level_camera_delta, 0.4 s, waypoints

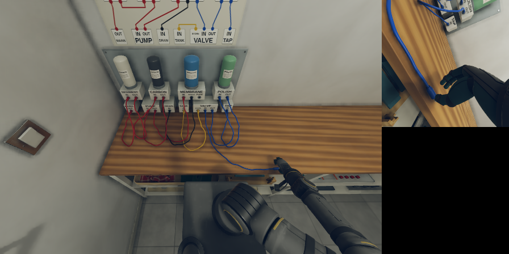R 477 679 255, 37 90 21, -8 -20 98, 23, tips 13 22 104, 20 58 105, 6 58 105. Base. Head 0 52. Camera 1538, 0 79 62, 100 0 0

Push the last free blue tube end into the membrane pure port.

R493525499500501500499t500500500i500499501m500498501 B500500500
